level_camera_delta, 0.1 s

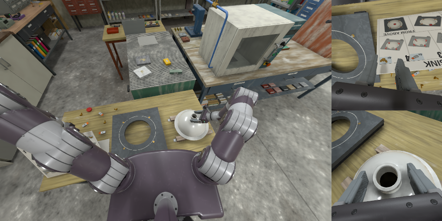R 230 780 458, -67 64 37, 48 0 88, 82. L -506 621 218, -1 100 0, -100 -1 5, 39. Base. Head -4 56. Camera 947, 0 83 55, 100 0 0

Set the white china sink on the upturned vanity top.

R501499500500500500500 L500500500
